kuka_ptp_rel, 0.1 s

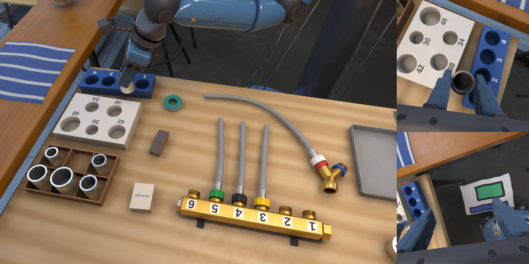R joints -28 33 89 0 -103 -136, 598 62 221, 28 15 -95, -24 -95 -22, 94. L joints 22 14 93 10 -79 161, 601 382 105, 50 1 -87, 3 -100 1, 37. Torso joints 768. Camera 415 912 610, -1 -58 -82, -100 -1 1

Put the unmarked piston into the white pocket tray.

R: PTP_REL {A1 0.01, A2 -0.03, A3 0.06, A4 0.01, A5 -0.03, A6 -0.01}
L: PTP_REL {A1 0.80, A2 1.83, A3 -3.13, A4 -0.39, A5 1.52, A6 -0.07}
L: GRIP(25.9)
